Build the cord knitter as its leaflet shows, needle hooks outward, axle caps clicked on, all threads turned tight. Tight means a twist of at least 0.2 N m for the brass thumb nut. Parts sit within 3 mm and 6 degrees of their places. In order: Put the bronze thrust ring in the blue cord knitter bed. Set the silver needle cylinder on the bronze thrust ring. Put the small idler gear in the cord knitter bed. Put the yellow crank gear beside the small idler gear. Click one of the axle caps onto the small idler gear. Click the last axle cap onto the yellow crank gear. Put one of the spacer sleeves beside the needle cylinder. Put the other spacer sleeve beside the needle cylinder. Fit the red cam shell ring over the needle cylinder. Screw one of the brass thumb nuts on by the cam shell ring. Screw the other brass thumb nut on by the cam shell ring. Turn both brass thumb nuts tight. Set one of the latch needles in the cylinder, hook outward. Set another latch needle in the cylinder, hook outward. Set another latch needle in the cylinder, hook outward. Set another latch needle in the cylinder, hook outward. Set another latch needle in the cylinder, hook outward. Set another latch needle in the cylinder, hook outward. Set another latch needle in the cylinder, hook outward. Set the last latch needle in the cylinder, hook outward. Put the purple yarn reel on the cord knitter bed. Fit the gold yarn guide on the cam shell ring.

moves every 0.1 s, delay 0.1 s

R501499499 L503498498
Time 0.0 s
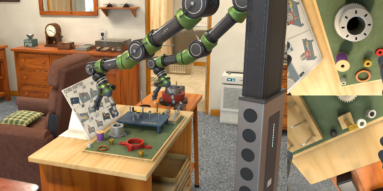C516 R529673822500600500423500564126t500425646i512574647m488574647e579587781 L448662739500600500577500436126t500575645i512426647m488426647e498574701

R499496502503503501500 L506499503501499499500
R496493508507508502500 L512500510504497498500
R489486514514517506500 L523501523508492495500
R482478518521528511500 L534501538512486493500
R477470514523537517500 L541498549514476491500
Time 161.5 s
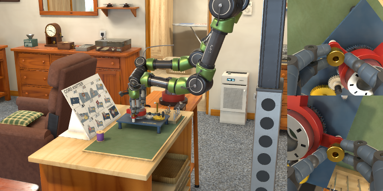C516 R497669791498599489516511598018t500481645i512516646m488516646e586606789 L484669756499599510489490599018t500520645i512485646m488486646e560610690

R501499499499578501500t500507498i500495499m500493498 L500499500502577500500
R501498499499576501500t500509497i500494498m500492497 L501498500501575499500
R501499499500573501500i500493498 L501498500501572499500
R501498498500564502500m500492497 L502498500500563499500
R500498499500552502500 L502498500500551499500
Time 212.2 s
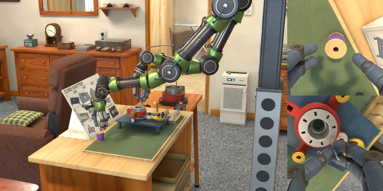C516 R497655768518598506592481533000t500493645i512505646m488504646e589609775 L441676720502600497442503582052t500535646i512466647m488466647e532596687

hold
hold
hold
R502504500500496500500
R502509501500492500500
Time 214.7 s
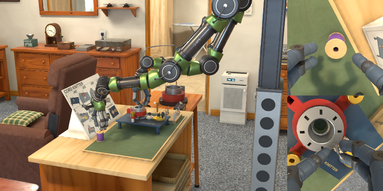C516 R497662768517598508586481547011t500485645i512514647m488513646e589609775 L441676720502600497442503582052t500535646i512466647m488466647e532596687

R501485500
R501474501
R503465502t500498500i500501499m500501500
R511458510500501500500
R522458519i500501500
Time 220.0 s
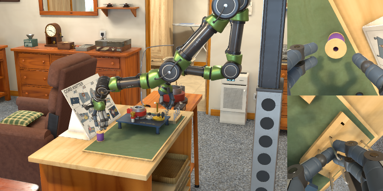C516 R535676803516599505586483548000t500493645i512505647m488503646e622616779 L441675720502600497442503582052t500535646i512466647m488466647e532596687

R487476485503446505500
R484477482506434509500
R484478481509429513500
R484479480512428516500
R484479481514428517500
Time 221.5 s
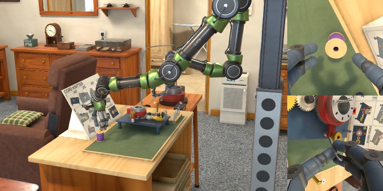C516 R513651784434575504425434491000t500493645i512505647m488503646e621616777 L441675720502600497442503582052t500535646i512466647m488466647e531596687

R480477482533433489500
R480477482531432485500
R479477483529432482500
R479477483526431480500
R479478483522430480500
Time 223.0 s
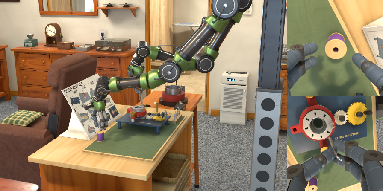C516 R492644765517598491587481455000t500493645i512505647m488503646e582605772 L441676720502600497442503582052t500535646i512466647m488466647e532596687

R502515501
hold
hold
hold
hold
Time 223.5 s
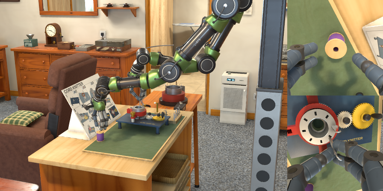C516 R492652765517598491589481458000t500493645i512505647m488503646e584606772 L441676720502600497442503582052t500535646i512466647m488466647e532596687

R502503500
R502507499
R502509499
R502508499
R502507500
R502506500
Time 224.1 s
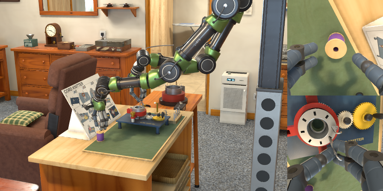C516 R492654765517598491589481458000t500493645i512505647m488503646e584606772 L441676720502600497442503582052t500535646i512466647m488466647e532596687

hold
hold
hold
hold
R501504501500495500500
R501509500500491500500
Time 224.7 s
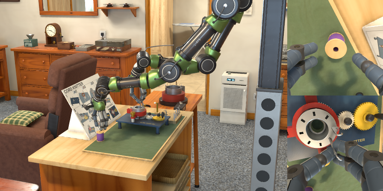C516 R492656765517598491589481458000t500493645i512505647m488503646e585606772 L441676720502600497442503582052t500535646i512466647m488466647e532596687

R502513500500488500500
R502514500500488501500
R502512501500491501500
R502508501
R502504501500497500500
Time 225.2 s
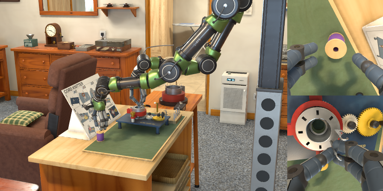C516 R492660765518598494593481470000t500493645i512505647m488503646e585607772 L441676720502600497442503582052t500535646i512466647m488466647e532596687

R503502501500498500500t500502499
Rt500501500i500499500m500499500
Rt500499500i500501500m500501500
Rt500498500i500502500m500503500
Rt500497500i500504500m500504500
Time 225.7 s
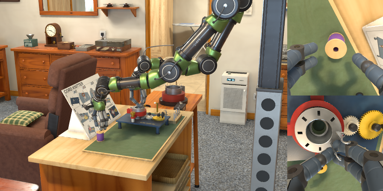C516 R493662765518598494594481473000t500492645i512506647m488503646e586607773 L441676720502600497442503582052t500535646i512466647m488466647e532596687

Rt500496500i500505500m500505500
Rt500493500i500507500m500508500
Rt500495501m500507501
Rt500498501
Rm500503501
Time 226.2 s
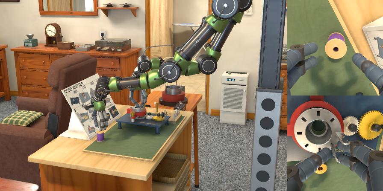C516 R493662765518598494594481473010t500485645i512513647m488512646e586607773 L441676720502600497442503582052t500535646i512466647m488466647e532596687

hold
hold
hold
R502493500t500499500
R502485500
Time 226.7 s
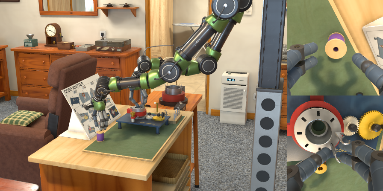C516 R493662765518598494594481473011t500485646i512514647m488514647e586607773 L441676720502600497442503582052t500535646i512466647m488466647e532596687

R502474500
R504467502500503500500t500499500i500501500m500501500
R516469512499518500500
R532477525498536500500m500501500
R549494538496555500500
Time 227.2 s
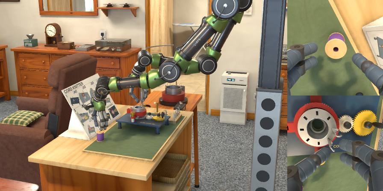C516 R494653765517598493593481469013t500484646i512514647m488514647e586607773 L441676720502600497442503582052t500535646i512466647m488466647e532596687

R559508546495567501500
R565519550495574501500
R567524551496576502500
R567526551497577502500
R567527550498578503500
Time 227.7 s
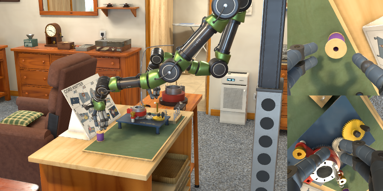C516 R517656783500597476532477408014t500484646i512515647m488515647e610615778 L441675720502600497442503582052t500535646i512466647m488466647e532596687

R568527550499578503500
R568527549500577504500
R565525547501574504500
R559524542501568504500
R546523532501553502500
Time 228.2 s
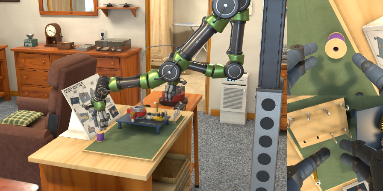C516 R539665800476596485447475419014t500484646i512515647m488515647e628617777 L441676720502600497442503582052t500535646i512466647m488466647e532596687

R532523522501536501500
R517517512501520500500
hold
hold
hold
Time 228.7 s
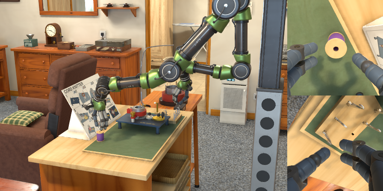C516 R551673809470596500415474454014t500484646i512515647m488515647e635616774 L441676720502600497442503582052t500535646i512466647m488466647e531596687

hold
R502505499
R502511499
R502517499
R501520500
R501519500
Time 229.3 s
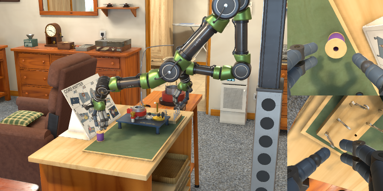C516 R552676809471596500415474455014t500484646i512515647m488515647e635616774 L441675720502600497442503582052t500535646i512466647m488466647e531596687

R501517500
R501512500
R501508500
R501504500
hold
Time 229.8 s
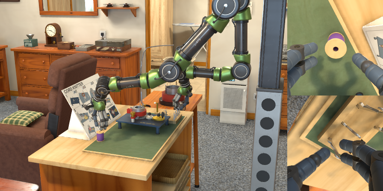C516 R552682809471596500415474454014t500484646i512515647m488515647e635616774 L441675720502600497442503582052t500535646i512466647m488466647e531596687

hold
Rt500505500i500495500m500495500
Rt500506500
Rt500506500i500495500m500495500
Rt500506500i500494500m500494500
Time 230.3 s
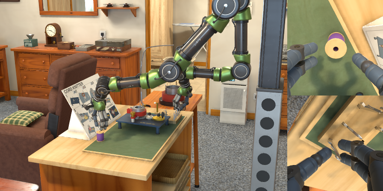C516 R552683809471596500415474454006t500488646i512511647m488511647e635616774 L441676720502600497442503582052t500535646i512466647m488466647e531596687

Rt500506500i500494500m500494500
Rt500502499i500499499m500499499
Rt500505497i500497498m500497498
Rt500506497i500495498m500496498
Rt500505498
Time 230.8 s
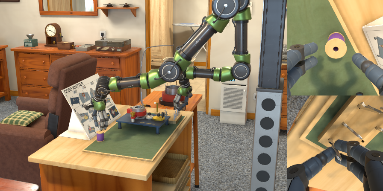C516 R552683809471596500415474454000t500494645i512507646m488506646e635616774 L441676720502600497442503582052t500535646i512466647m488466647e531596687

hold
Ri500495498
hold
R501496500
R501491499
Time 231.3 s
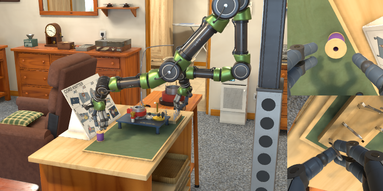C516 R552683809471596500415474454000t500495645i512507647m488504646e635616774 L441676720502600497442503582052t500535646i512466647m488466647e531596687

R501484499
R501478499
R501472500
R501466500
R499457499501501504500
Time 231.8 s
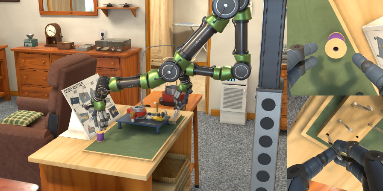C516 R552674809471596500415474454000t500495645i512507647m488504646e636616774 L441676720502600497442503582052t500535646i512466647m488466647e531596687

R498450497503503508500
R495453494505506515500
R492460491506509519500
R487468487504513521500
R480473482500517520500
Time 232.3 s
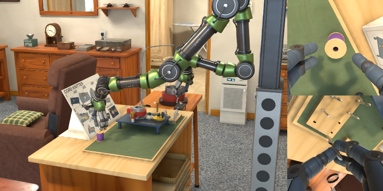C516 R549658807455589509417462460000t500495645i512507647m488504646e642615773 L441675720502600497442503582052t500535646i512466647m488466647e531596687

R470478476496523522500
R461483470491529524500
R450486463484536524500
R442487457478541522500
R436487453472544517500
